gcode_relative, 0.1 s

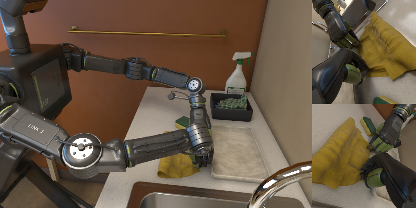R 629 -73 924, 10 1 -99, 9 100 2, 0, tips 17 47 120, 21 59 124, 4 59 124, -13 57 122, -28 59 109. L 630 63 924, 11 0 -99, -7 100 -1, 0, tips 17 -43 121, 21 -57 124, 4 -58 123, -12 -56 121, -27 -58 109. Base. Camera 568 -702 1483, -12 88 -46, 99 13 0

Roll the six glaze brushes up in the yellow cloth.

T1 G91 G1 X0.1 Y0.7 Z0.0
T1 M100 (ring) 0.0 -0.9 0.0
T2 G91 G1 X-0.2 Y-0.7 Z0.0
T2 M100 (middle) 0.0 0.9 0.1
